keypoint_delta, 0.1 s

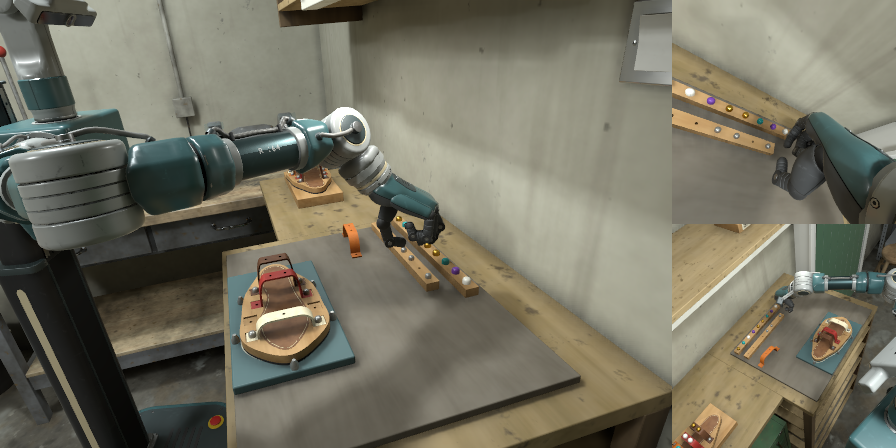R 97 323 590, 1 100 0, 100 -1 2, 6, tips 18 31 107, 18 63 107, 6 43 74, -10 40 66, -21 39 59. Base. Camera 415, -3 41 91, 100 8 0

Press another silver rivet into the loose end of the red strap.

R514505503505500504496500497t500500500i500499500m499500499r500500500l500500500 B500500500
